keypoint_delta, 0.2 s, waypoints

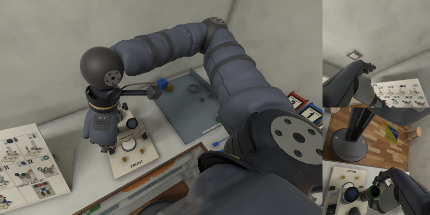R -142 375 220, -20 86 47, -12 46 -88, 38, tips 15 20 125, 24 73 126, 6 73 125, -10 43 56, -22 42 51. L -475 201 176, 0 100 0, 65 0 -76, 96, tips 15 12 123, 21 -106 124, 4 -106 125, -13 -107 122, -28 -104 102. Base. Head -40 50. Camera 644, 0 77 64, 100 0 0

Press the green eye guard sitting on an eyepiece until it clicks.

R501498499499502496500498504t500500500i500501500m500500500r500498506l500499504 L500500500 B500500500 E500499
